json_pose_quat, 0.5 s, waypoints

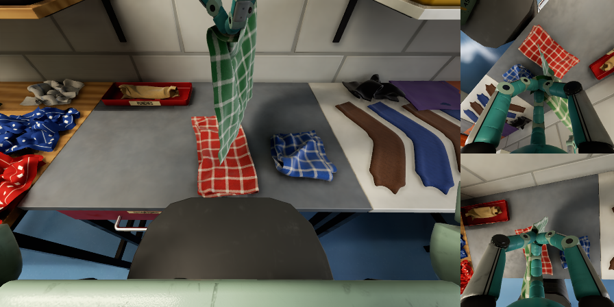R 611 -62 1135, 40 10 -91, -55 -76 -33, 2, tips 0 -10 143, 5 3 142, -9 4 142. L 365 -1 1134, 2 1 -100, 23 97 1, 0, tips 0 8 142, 4 -2 141, -10 -2 142. Base. Head 0 52. Camera 101 0 1204, 62 0 -79, 0 -100 0
{"right": {"position": [0.611, -0.062, 1.135], "rotation": [0.115, -0.922, 0.323, -0.177], "gripper": 0.002, "thumb": [0.000, -0.010, 0.143], "index": [0.005, 0.003, 0.142], "middle": [-0.009, 0.004, 0.142]}, "left": {"position": [0.365, -0.001, 1.134], "rotation": [0.011, 0.114, 0.993, 0.004], "gripper": 0.000, "thumb": [0.000, 0.008, 0.142], "index": [0.004, -0.002, 0.141], "middle": [-0.010, -0.002, 0.142]}, "base": [0.000, 0.000, 0.000], "head": [0.002, 0.900]}

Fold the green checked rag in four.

{"right": {"position": [0.606, -0.037, 1.134], "rotation": [0.106, -0.951, 0.224, -0.184], "gripper": 0.016, "thumb": [0.000, 0.010, 0.131], "index": [-0.017, -0.010, 0.122], "middle": [0.017, -0.010, 0.122]}, "left": {"position": [0.350, -0.039, 1.133], "rotation": [-0.005, 0.020, 1.000, 0.002], "gripper": 0.017, "thumb": [0.000, -0.010, 0.130], "index": [-0.017, 0.010, 0.122], "middle": [0.017, 0.010, 0.122]}, "base": [-0.001, 0.000, 0.000], "head": [0.002, 0.894]}
